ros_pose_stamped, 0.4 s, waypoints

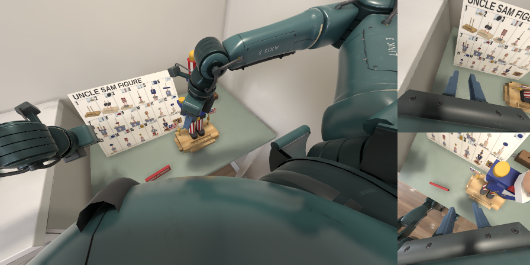R 377 -156 256, 21 19 -96, 67 -74 0, 40. L 464 154 239, 64 1 -76, 2 -100 0, 25. Base. Head -29 52. Camera 95 -36 575, 54 -30 -78, -48 -88 0
right_pose: {position: {x: 0.3770, y: -0.1560, z: 0.2558}, orientation: {x: -0.923, y: -0.358, z: -0.132, w: 0.049}}
right_gripper: {position: 0.0396}
left_pose: {position: {x: 0.4636, y: 0.1536, z: 0.2389}, orientation: {x: -0.939, y: -0.007, z: -0.343, w: 0.004}}
left_gripper: {position: 0.0246}
base: {forward: 0.0000, left: 0.0000, turn_left: 0.000}
head: {pan: -0.500, tilt: 0.901}

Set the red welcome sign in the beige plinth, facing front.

right_pose: {position: {x: 0.3758, y: -0.1082, z: 0.2044}, orientation: {x: -0.829, y: -0.516, z: -0.184, w: 0.111}}
left_pose: {position: {x: 0.4597, y: 0.2151, z: 0.2883}, orientation: {x: -0.931, y: -0.191, z: -0.304, w: 0.065}}
base: {forward: 0.0001, left: 0.0002, turn_left: -0.001}
